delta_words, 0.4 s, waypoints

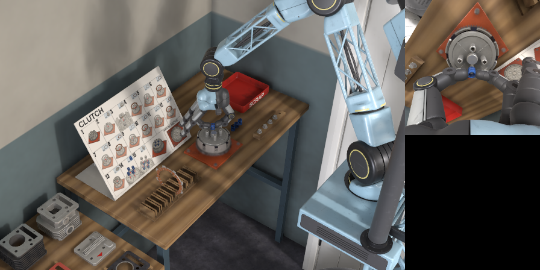R 47 1396 1698, 0 100 0, -99 0 -14, 13, tips 0 -20 158, 30 111 168, 0 15 160, -30 108 170. Base. Camera 1486, 1 65 76, 100 -1 0

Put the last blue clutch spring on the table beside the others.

R right 4 up 28 away 4 cw 2 close 13t500503498i500489506m500494497r500499500 B500500500
